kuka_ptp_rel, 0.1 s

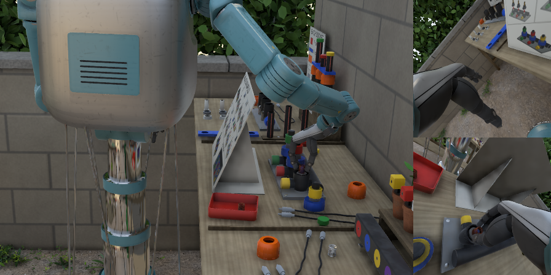R joints -44 34 41 84 92 -79 -108, 98 -510 83, 0 0 -100, 52 86 0, 19, tips 16 30 125, 21 65 126, 4 65 125. L joints 5 4 -65 101 -28 -84 65, 282 -35 94, 0 0 -100, -100 0 0, 96, tips 15 12 123, 21 -106 124, 4 -106 125. Torso joints 520. Base. Camera -1495 -416 670, 94 11 -31, 13 -99 2

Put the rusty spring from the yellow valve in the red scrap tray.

R: GRIP(10.1)
R: SET_thumb({thumb_x 0.0, thumb_y 1.5, thumb_z 0.0})
R: SET_index({index_x 0.0, index_y -1.3, index_z 0.0})
R: SET_middle({middle_x 0.0, middle_y -1.2, middle_z 0.0})
